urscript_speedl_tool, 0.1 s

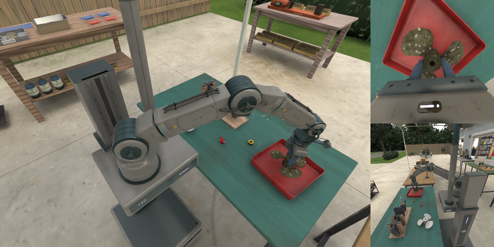R 474 741 502, 0 100 -1, -30 -1 -95, 46. Base. Camera 1590, -1 71 71, 100 1 0

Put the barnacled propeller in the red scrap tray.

speedl(in_tool([-0.004, -0.002, 0.096, 0.00, 0.00, 0.00]), a=5)
rq_move(172)
set_base([0.000, 0.000, 0.00])
